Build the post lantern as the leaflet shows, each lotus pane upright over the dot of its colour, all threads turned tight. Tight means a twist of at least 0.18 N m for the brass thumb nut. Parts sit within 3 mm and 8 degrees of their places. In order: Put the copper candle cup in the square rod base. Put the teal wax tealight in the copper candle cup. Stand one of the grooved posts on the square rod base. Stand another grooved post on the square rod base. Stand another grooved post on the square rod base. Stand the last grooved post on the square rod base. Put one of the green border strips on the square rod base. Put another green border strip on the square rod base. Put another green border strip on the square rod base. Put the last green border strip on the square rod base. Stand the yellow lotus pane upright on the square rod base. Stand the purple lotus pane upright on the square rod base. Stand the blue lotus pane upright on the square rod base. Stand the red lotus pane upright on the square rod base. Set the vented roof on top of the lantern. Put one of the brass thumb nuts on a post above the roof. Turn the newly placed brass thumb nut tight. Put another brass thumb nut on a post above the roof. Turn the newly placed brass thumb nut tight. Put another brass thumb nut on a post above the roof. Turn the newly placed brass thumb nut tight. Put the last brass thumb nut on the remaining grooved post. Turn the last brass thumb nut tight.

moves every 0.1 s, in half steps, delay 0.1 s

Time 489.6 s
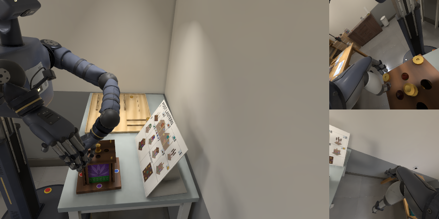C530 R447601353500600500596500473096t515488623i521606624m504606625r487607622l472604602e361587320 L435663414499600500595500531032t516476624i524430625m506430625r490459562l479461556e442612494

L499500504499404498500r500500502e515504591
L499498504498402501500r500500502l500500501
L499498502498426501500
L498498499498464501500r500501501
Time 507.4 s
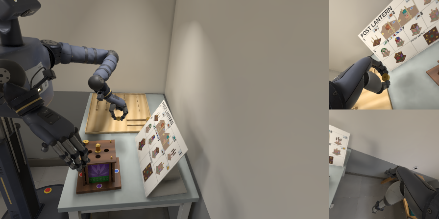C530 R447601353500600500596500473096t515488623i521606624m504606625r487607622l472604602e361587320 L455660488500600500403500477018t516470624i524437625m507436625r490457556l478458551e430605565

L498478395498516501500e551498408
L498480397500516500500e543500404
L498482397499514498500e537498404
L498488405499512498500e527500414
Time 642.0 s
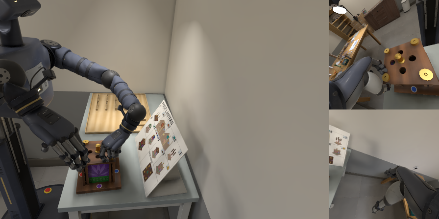C530 R447601353500600500596500473096t515488623i521606624m504606625r487607622l472604602e361588320 L461663421499600500578500563033t515477624i524430626m506429625r490460564l478460558e444611500

L499468502500504500500t500514500i500485500m500486500e508472500
L495444503t500518500i500482500m500482500l500501501e513454509
L488420511m500487500e514454523
L475414525e512468540
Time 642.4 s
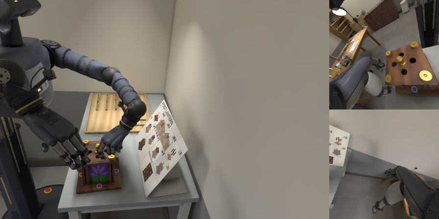C530 R447601353500600500596500473096t515488623i521606624m504606625r487607622l472604602e361587320 L461657421499600500579500561057t515489624i524416626m506417625r490460566l479461559e446606501

L454426547
L438446564
L432462571
L431476569
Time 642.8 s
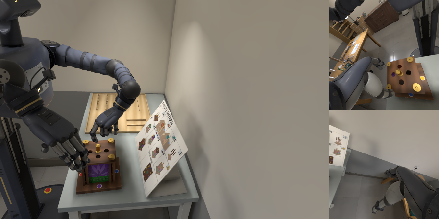C530 R447601353500600500596500473096t515488623i521606624m504606625r487607622l472604602e361587320 L452641430500600500579500561070t515496624i524411626m506411625r490460566l479461560e448601515

L441496559
L455514543
L475524523e494508526
L490524509
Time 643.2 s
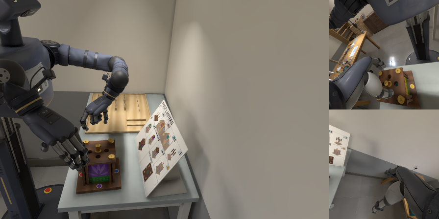C530 R447601353500600500596500473096t515488623i521606624m504606625r487607622l472604602e361587320 L439639442500600500579500561070t515496624i524411626m506411625r490460566l479461560e446602530

L499514502
hold
hold
hold
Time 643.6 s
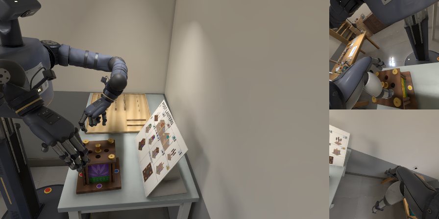C530 R447601353500600500596500473096t515488623i521606624m504606625r487607622l472604602e361588320 L438642444499600500579500561070t515496624i524411626m506411625r490460566l479461560e446603532

hold
hold
hold
hold
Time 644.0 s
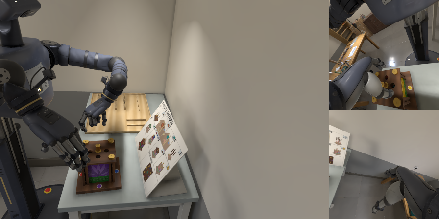C530 R447601353500600500596500473096t515488623i521606624m504606625r487607622l472604602e361588320 L438642444499600500579500561070t515496624i524411626m506411625r490460566l479461560e446603532

hold
hold
hold
hold
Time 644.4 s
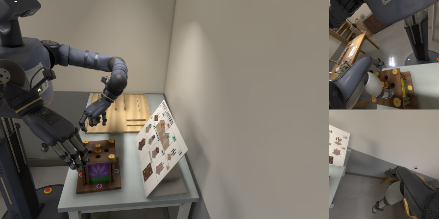C530 R447601353500600500596500473096t515488623i521606624m504606625r487607622l472604602e361588320 L438642444499600500579500561070t515496624i524411626m506411625r490460566l479461560e446603532

done
